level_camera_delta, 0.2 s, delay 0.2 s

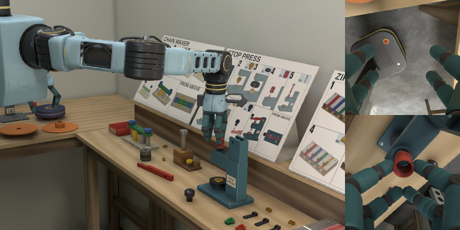R 124 461 1410, 0 100 0, -31 0 -95, 19, tips 19 -16 131, 19 19 131, -19 7 129, -19 -7 129. L -480 493 1858, 0 100 1, 92 0 39, 62, tips 19 39 131, 19 -39 131, -19 -39 131, -19 40 131. Base. Camera 1432, 0 27 96, 100 -1 0

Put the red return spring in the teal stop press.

R500505502500500500485t500506498i500490497m500499500r500501500 L500500500500500500501t500500500i500500500m500500500r500500500 B500500500
